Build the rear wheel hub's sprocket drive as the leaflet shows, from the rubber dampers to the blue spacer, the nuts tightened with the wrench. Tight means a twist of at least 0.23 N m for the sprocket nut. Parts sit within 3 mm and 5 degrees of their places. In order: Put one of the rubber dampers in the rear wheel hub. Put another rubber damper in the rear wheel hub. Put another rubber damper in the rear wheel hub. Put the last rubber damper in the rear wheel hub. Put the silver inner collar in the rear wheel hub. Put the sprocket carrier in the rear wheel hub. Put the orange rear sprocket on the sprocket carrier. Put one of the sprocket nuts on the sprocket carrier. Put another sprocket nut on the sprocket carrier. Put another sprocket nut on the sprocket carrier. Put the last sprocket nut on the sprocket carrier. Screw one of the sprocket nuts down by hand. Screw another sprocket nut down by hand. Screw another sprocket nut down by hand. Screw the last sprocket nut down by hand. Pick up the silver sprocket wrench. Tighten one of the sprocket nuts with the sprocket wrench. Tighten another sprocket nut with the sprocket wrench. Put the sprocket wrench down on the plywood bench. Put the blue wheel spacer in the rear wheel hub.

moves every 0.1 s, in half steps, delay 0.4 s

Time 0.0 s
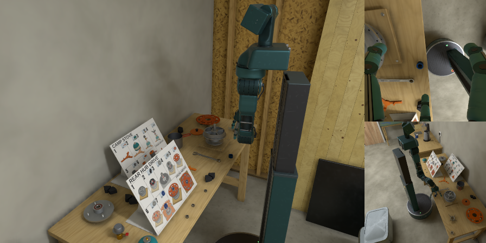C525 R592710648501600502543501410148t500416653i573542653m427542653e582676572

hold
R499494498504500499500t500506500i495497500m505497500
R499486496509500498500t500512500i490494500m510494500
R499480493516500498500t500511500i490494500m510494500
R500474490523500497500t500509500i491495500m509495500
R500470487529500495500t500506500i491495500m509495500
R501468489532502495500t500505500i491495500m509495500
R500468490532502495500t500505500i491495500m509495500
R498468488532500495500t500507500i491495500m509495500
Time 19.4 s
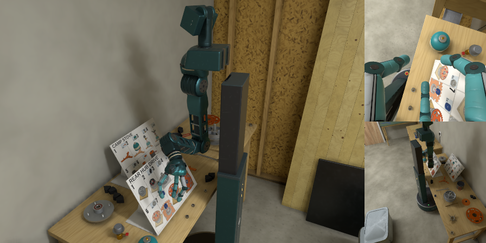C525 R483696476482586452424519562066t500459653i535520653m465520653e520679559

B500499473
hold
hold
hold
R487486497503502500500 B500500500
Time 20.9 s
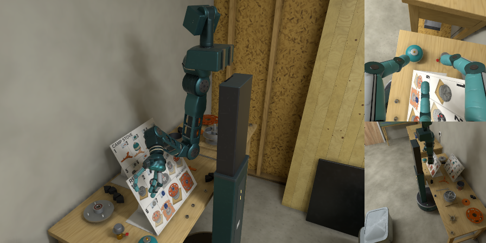C525 R453682469467583454433514573066t500459653i535520653m465520653e500678541

R399486514506512505500
R398500515509512502500
R399510516511510498500
R400522519512508497500
R403532524512508494500
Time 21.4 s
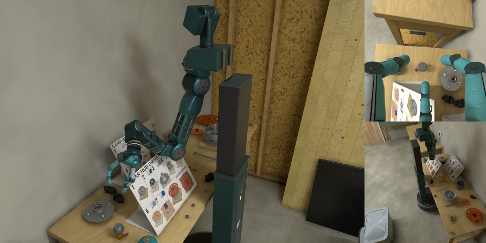C525 R425675471458581460441509580066t500459653i535520653m465520653e482672534

R409540531513508493500
R415544539514508491500
R427548550514508488500
R439552564514508485500
R459550577513510483500
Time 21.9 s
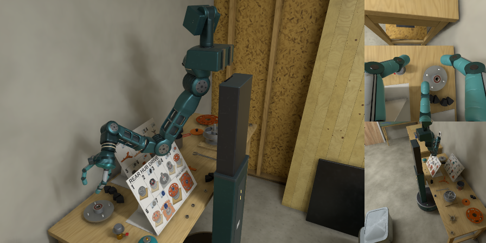C525 R398682477459587473448502585066t500459653i535520653m465520653e465662531

R479546587512510481500
R500542593512512481500
R518540595510512480500
R535540589507512480500
R544540584507512480500
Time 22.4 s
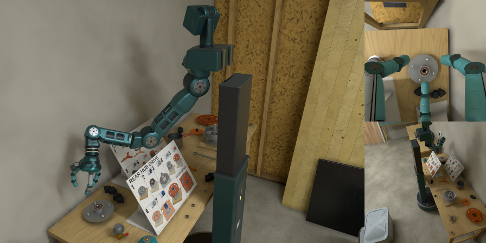C525 R384696496472595488455498589066t500459653i535520653m465520653e454654536

R549546578506512482500
R551554572505512484500
R551566562505510484500
R548574549505508486500
R536578535504506491500
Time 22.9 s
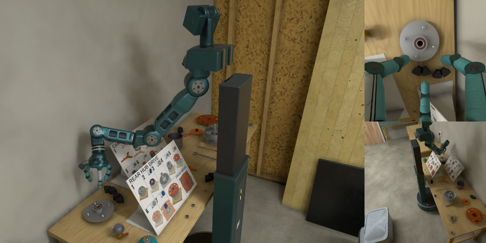C525 R394707520489599497465499594066t500459653i535520653m465520653e459660546

R523578523502504494500
R513564510
R503542502
R500520500
R500506500
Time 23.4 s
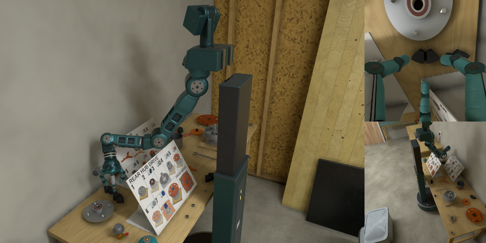C525 R405728533500600500472500596066t500459653i535520653m465520653e466666551

hold
hold
R499514502500502500500
R496528502
R496536502
R498540503
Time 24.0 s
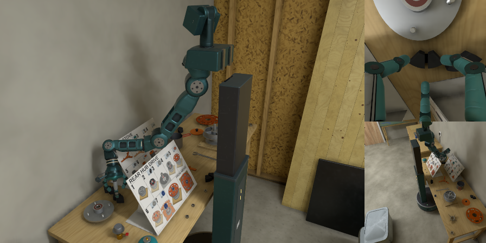C525 R406734533500600500472500596066t500459653i535520653m465520653e466666551

R499536502
R498526499
R501514498
hold
hold
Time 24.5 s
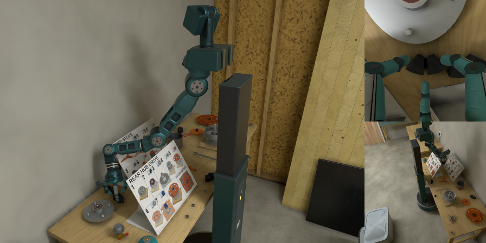C525 R405742533500600500473500596066t500459653i535520653m465520653e462663551

hold
Rt500504500i497498500m503498500
Rt500510500i492496500m508496500
Rt500507500i495497500m505497500
Rt500511497i487493496m513493496
Rt500503500i498499500m502499500
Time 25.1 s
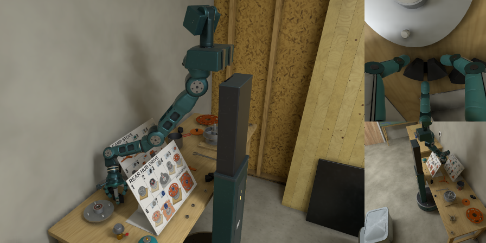C525 R405745533500600500473500596064t500460653i535520653m465520653e461663551

Rt500503499i497498499m503498499
Rt500516494i481489492m519489492
Rt500529486i466480480m535480480
Rt500534482i461477473m541477472
Rt500532483i462478474m540477473
Rt500531484i463479475m539477474
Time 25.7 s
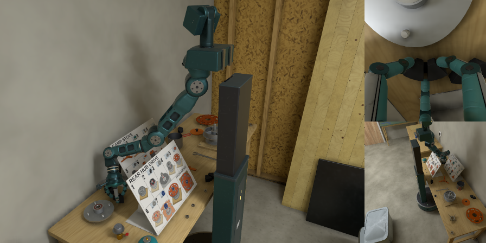C525 R405745533500600500473500596047t500469652i527516652m472516652e462663551

Rt500530485i464479476m538478475
hold
R500498500
R500486500
R500470500t500529485i464480477
R499450502499502502500
R496432502
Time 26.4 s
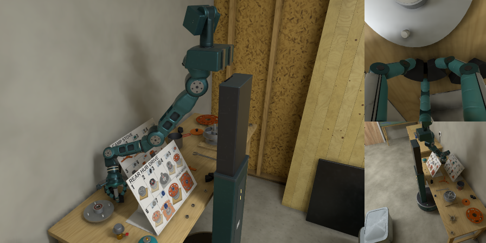C525 R405745533500600500473500596043t500471651i526515651m473516651e462663551

R489414504499506504500
R482402507500510507500
R477396510497514510500
R472396517497516513500
R467400523496520515500
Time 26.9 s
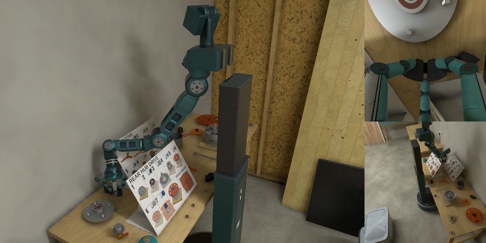C525 R403729534498600500475500597043t500471651i526515651m473516651e466666552

R465402529495524516500
R467404540495526519500t500529486i464481478
R470408550494528521500i464481478
R475414559495530519500i464481478
R480420565495532519500i464481478
